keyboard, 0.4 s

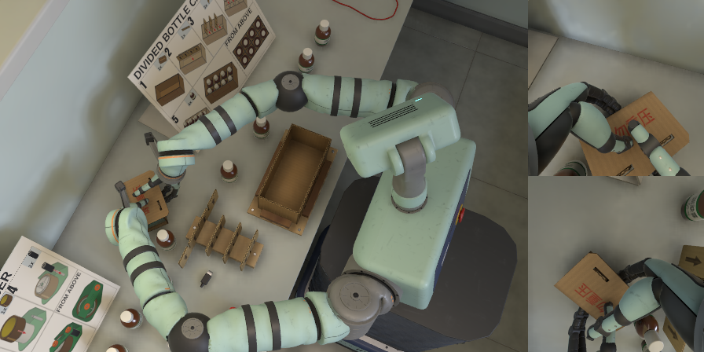R -278 1256 416, -76 54 -37, 52 84 16, 75, tips 13 -5 105, 18 81 106, 4 82 105. L -312 1268 398, 33 69 65, 78 -58 22, 42, tips 9 -14 104, 18 -68 105, 4 -71 106. Base. Camera 1326, 0 94 35, 100 0 0

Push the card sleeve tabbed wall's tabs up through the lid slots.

R> x13 index 0 2 0 middle 0 2 1 L> d1 f2 k1 j3 x13 thumb 3 3 0 middle 0 2 -1
